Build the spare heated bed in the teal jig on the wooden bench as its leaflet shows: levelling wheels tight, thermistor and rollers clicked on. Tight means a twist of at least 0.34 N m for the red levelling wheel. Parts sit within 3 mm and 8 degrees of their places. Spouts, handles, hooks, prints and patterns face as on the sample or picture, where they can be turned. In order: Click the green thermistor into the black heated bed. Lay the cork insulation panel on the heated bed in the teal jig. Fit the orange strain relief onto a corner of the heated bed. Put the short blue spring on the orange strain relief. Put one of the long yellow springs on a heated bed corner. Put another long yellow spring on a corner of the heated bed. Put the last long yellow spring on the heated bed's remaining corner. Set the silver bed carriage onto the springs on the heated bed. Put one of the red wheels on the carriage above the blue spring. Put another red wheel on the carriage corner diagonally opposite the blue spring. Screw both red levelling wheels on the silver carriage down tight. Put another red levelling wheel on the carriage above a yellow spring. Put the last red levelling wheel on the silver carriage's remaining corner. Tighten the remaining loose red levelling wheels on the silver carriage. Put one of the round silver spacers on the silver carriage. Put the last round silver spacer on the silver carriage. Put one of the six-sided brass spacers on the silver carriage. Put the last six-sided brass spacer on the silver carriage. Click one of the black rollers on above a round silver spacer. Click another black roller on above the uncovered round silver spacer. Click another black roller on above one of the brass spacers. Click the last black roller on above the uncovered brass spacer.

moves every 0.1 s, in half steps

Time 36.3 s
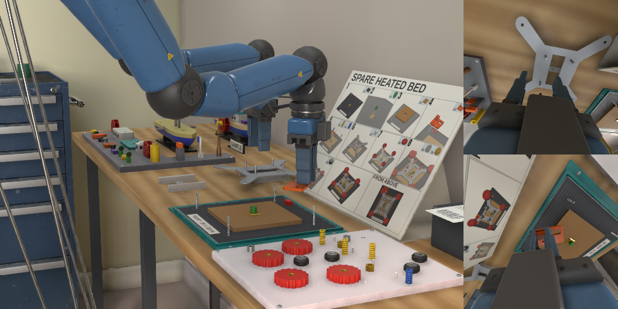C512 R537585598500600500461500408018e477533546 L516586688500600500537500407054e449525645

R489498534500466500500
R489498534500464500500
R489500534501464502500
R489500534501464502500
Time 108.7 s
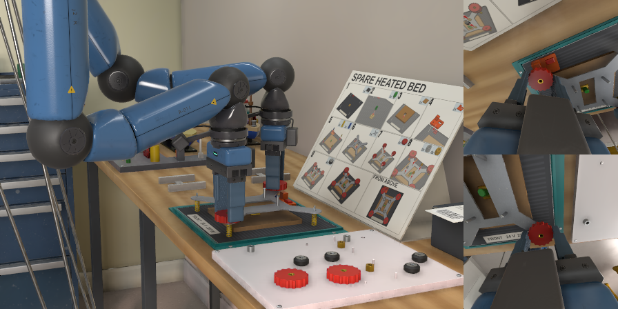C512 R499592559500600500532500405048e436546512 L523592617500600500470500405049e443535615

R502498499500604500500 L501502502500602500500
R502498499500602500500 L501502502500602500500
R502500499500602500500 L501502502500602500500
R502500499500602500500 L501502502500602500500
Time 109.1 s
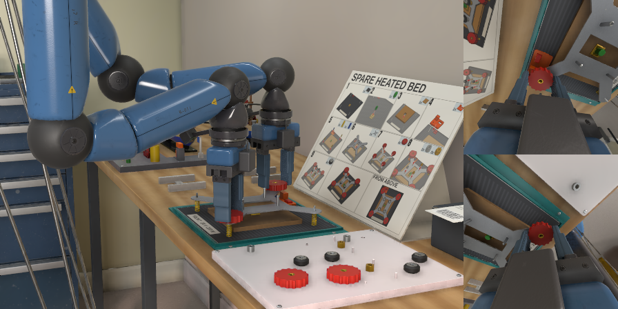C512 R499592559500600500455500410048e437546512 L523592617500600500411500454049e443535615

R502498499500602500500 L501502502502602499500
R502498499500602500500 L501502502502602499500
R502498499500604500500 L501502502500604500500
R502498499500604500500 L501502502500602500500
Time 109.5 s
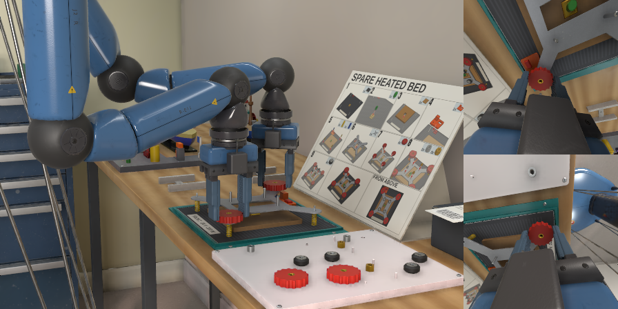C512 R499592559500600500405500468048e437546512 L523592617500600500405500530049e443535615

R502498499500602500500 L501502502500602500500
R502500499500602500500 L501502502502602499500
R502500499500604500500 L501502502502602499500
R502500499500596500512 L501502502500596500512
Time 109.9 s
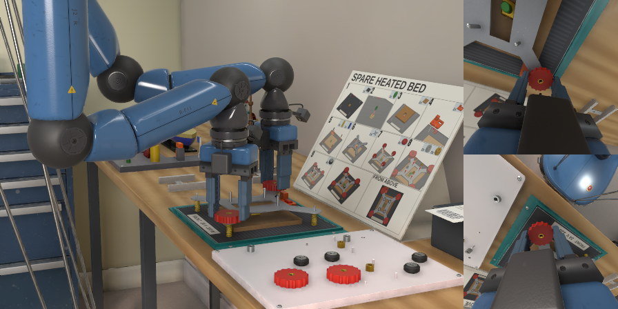C512 R499592559500600500411500545048e437546512 L523592617500600500454500589049e443535615

R502500499500558500500 L501502502500560500500
R502500499500520500500
hold
L500500500500500500500
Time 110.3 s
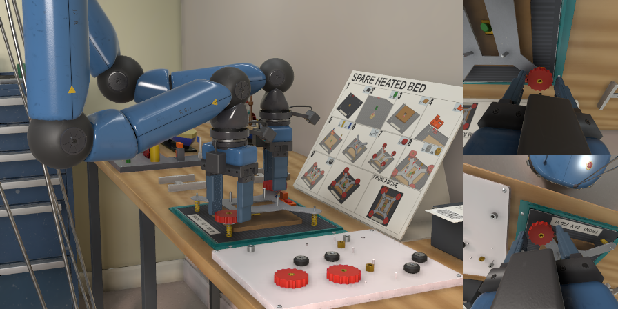C512 R500592559500600500426500567060e437546512 L523593617500600500479500598061e443535615

L499498498
R498498501 L499498498
hold
hold
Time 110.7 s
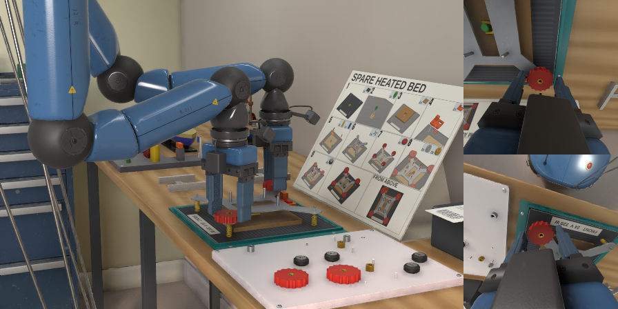C512 R499592560500600500425500567060e437546512 L523593617500600500479500598061e443535615

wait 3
R499502498
hold
R498500501
hold
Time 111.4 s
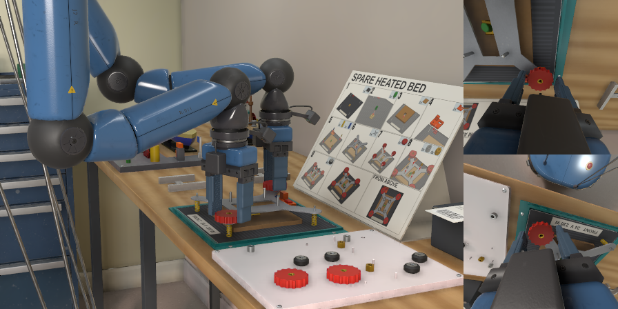C512 R499593559500600500425500567060e436546512 L523593617500600500479500598061e443535615

hold
R500500500500456500500 L500500500500456500500
R500500500500414500500 L500500500500412500500
R500500500500400500500 L500498500500400500500
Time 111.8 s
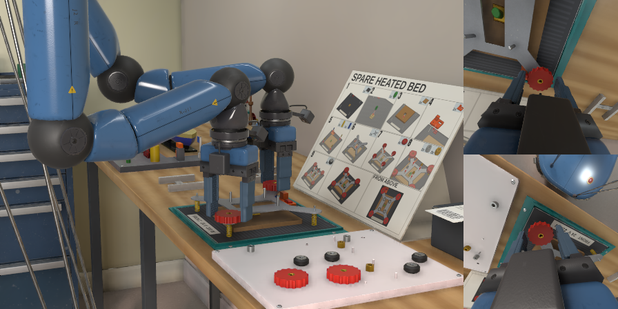C512 R499593560500600500408500539060e437546512 L523593617500600500448500585061e443535615

R500498500500398500500 L500498500500398500500
R500498500500398500500 L500500500500398500500
R500500500500398500500 L498500501500398500500
R500500500500398500500 L498498501500398500500
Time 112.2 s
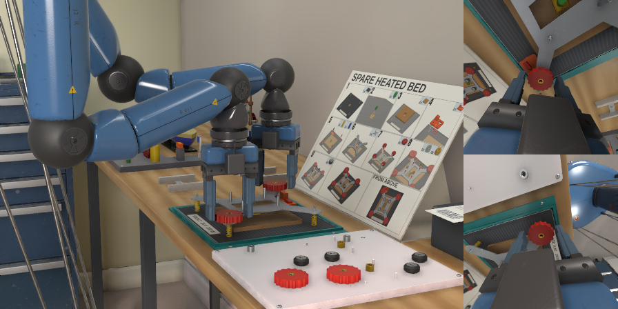C512 R499593560500600500407500463060e437546512 L523593617500600500403500524061e443535615

R500500500500398500500 L500498500500398500500
R500500500500398500500 L500500500500398500500
R499500498500398500500 L499500498500398500500
R499500498500398500500 L499500498500398500500
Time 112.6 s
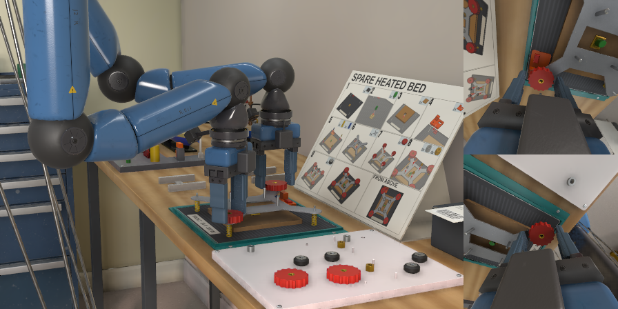C512 R499593560500600500461500408060e436546512 L523593617500600500414500448061e443535615

R500498500500398500500 L500500500500398500500
R500498500500398500500 L500498500500398500500
R500500500500396500500 L500498500500398500500
R500500500500398500500 L500500500500398500500
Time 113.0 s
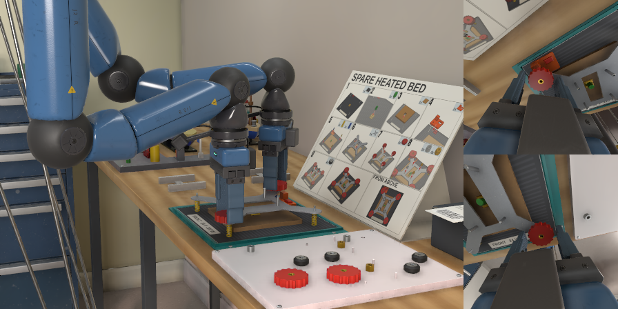C512 R499593559500600500538500408060e436546512 L523593617500600500476500403061e443535615

R500500500500398500500 L500500500500398500500
R500500500500398500500 L500498500500398500500
R498500501500398500500 L498498501500398500500
R498498501500398500500 L498500501499398498500
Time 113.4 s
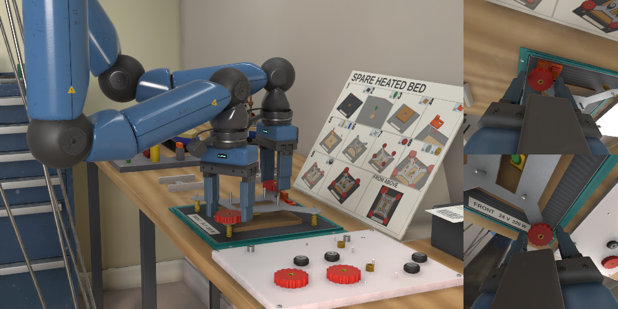C512 R499593560500600500592500461060e436546512 L523592617499600500552500415061e443535615

R500498500500398500500 L500500500499398498500
R500500500500398500500 L500500500500398500500
R500500500500398500500 L500498500500398500500
R500500500500398500500 L499498498500398500500
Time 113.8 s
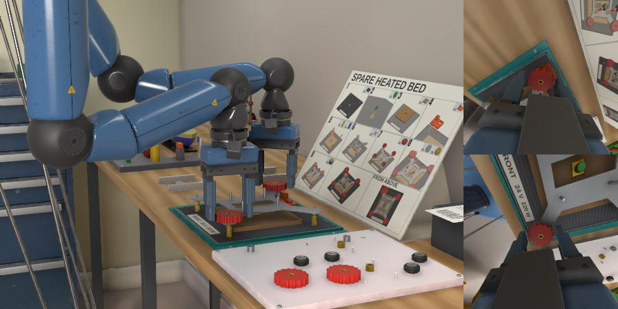C512 R499593560500600500592500538060e436546512 L523592617500600500597500476061e443535615

R500500500500398500500 L499500498500398500500
R500500500500398500500 L500500500500398500500
R500498500500398500500 L500498500500398500500
R499498498500398500500 L500498500500398500500
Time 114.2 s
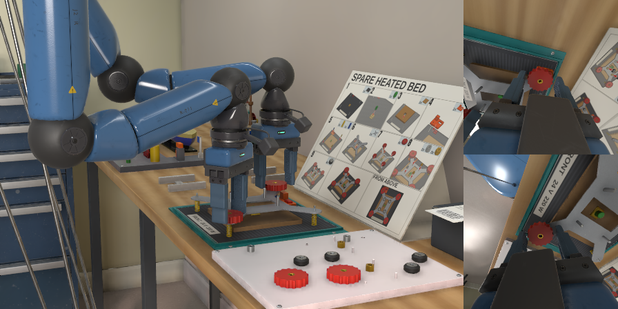C512 R499593560499600500538500592060e437546512 L523592617500600500585500552061e443535615

R500500500502398499500 L500500500500398500500
R500500500502398499500 L500500500500398500500
R500500500500404500500 L500500500502404499500
R498500501499442498500 L500498500502440499500
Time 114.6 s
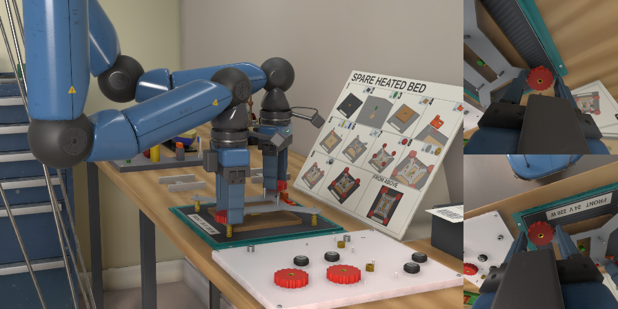C512 R499593560499600500463500593060e437546512 L523592617500600500525500597061e443535615

R498500501500480500500
hold
R500498500500500500460 L498500501500500500460
R500498500500502500460 L500500500500500500460
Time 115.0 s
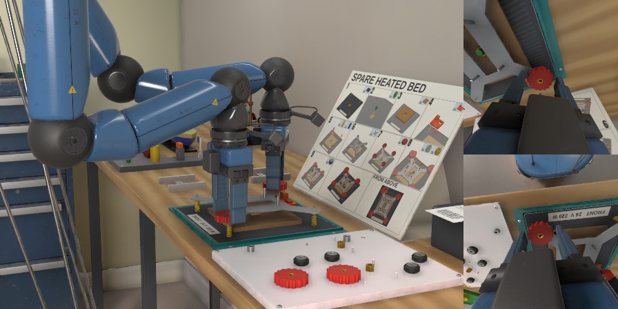C512 R499592560500600500455500589060e437546512 L523592617500600500516500599061e443535615

R499500498500502500460 L500500500500500500460
hold
R500500500500500500460 L500500500500500500460
R500500500500500500490 L501500502500500500490
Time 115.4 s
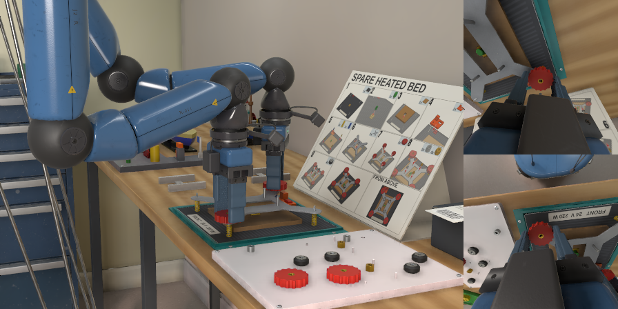C512 R499593559500600500456500590050e437546512 L523592617500600500516500599049e443535615

R500500500500500500490 L501500502500500500490
R500500500500500500490 L501500502500500500490
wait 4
R500500500500542500500 L500500500500544500500
R500500500500586500500 L500500500500588500500
R500500500500602500500 L500500500500602500500
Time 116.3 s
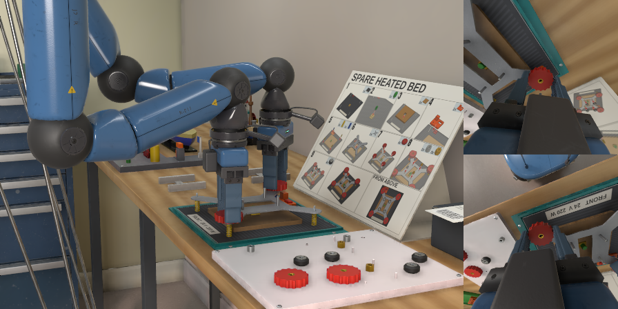C512 R499593560500600500487500599050e436546512 L523592617500600500548500588049e443535615

R500500500500602500500 L500500500500602500500
R500500500500602500500 L501500502500602500500
R500500500500602500500 L501500502500602500500
R500500500500602500500 L500500500500602500500
